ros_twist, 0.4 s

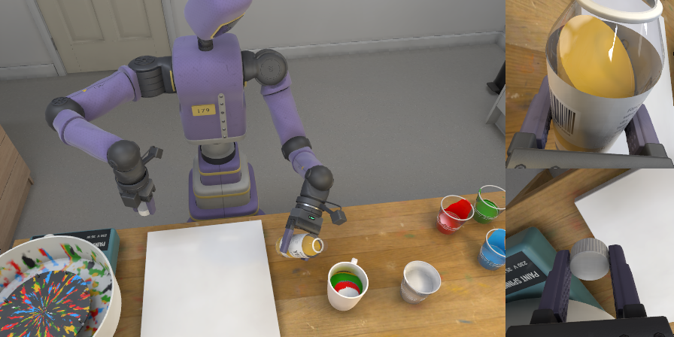R 382 -180 134, 0 1 -100, 33 95 1, 30. L 520 162 97, 76 -43 -48, -10 -82 57, 50. Camera 968 26 882, -67 6 -74, 11 99 -1

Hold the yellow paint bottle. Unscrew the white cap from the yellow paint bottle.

right_twist: {linear: {x: -0.005, y: -0.124, z: -0.139}, angular: {x: 0.00, y: -0.01, z: -0.69}}
right_gripper: {position: 0.024}
left_twist: {linear: {x: 0.037, y: 0.037, z: -0.004}, angular: {x: -0.11, y: 0.19, z: 0.15}}
left_gripper: {position: 0.044}
